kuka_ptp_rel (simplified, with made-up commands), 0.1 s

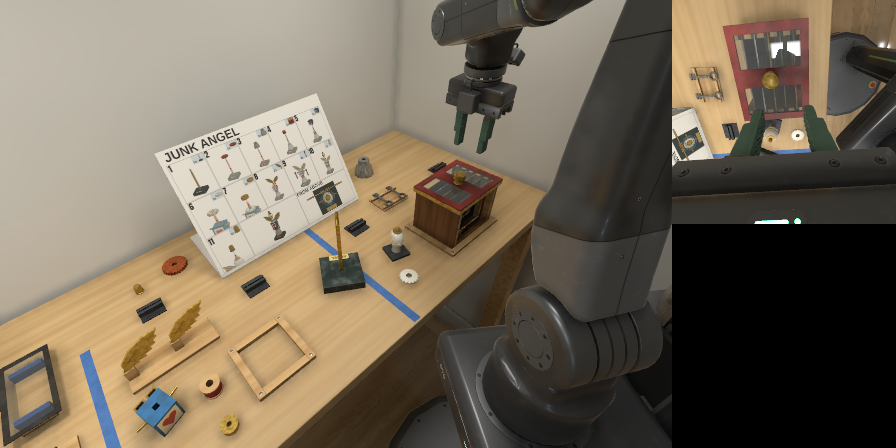R joints 82 17 93 0 70 61, 47 -408 1093, 0 -1 -100, -59 80 -1, 42. Torso joints 479. Base. Camera 339 221 1454, -1 -76 -65, -100 7 -7

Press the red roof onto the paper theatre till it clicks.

PTP_REL {A1 -0.10, A2 -0.99, A3 0.40, A4 0.00, A5 0.60, A6 0.10}
